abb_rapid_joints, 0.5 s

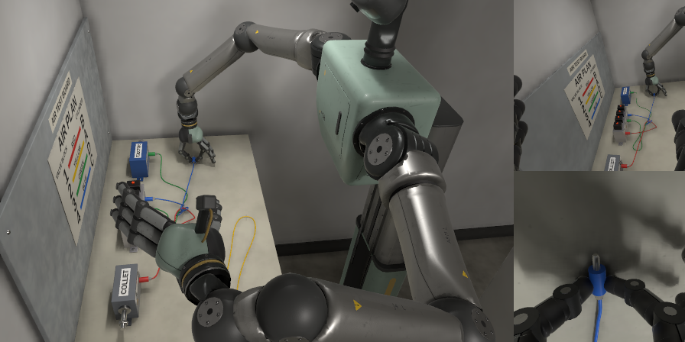R joints 79 59 -123 68 -49 16 -73, 468 -516 903, -6 10 -99, -100 5 7, 8, tips 0 -14 144, 23 78 145, 0 11 146, -23 77 145. L joints 28 79 2 93 -59 62 130, 510 358 1484, 28 -96 -10, -91 -23 -34, 126, tips 0 76 145, 23 -74 147, 0 -74 147, -23 -74 147. Torso joints 937. Base. Camera 472 839 1939, -15 -76 -63, -99 15 5
T_ROB_R: MoveAbsJ [78.5,59.1,-123.2,68.2,-49.2,15.6,-73.0], vmax, fine, tool0;
T_ROB_R: g_MoveTo 8.0;
T_ROB_R: Set_thumb [0.0,-14.4,144.3];
T_ROB_R: Set_index [23.0,77.5,145.3];
T_ROB_R: Set_middle [0.0,11.2,146.2];
T_ROB_R: Set_ring [-23.0,77.5,144.9];
T_ROB_L: MoveAbsJ [27.6,79.3,2.0,93.1,-59.3,62.5,130.3], vmax, fine, tool0;
T_ROB_L: g_MoveTo 126.1;
T_ROB_L: Set_thumb [0.0,75.7,144.9];
T_ROB_L: Set_index [23.0,-74.1,146.5];
T_ROB_L: Set_middle [0.0,-74.1,146.5];
T_ROB_L: Set_ring [-23.0,-74.1,146.5];
Set_torso [937.3];
Set_base [0.0,0.0,0.0];

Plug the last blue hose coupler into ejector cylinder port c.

T_ROB_R: MoveAbsJ [78.1,58.8,-122.7,69.6,-48.9,14.3,-71.7], vmax, fine, tool0;
T_ROB_R: g_MoveTo 0.0;
T_ROB_R: Set_thumb [0.0,-0.8,138.0];
T_ROB_R: Set_index [23.0,77.4,145.4];
T_ROB_R: Set_middle [0.0,-10.7,134.7];
T_ROB_R: Set_ring [-23.0,77.4,145.0];
T_ROB_L: MoveAbsJ [27.5,79.2,2.0,93.1,-59.3,62.4,130.3], vmax, fine, tool0;
Set_base [0.1,0.0,0.0];
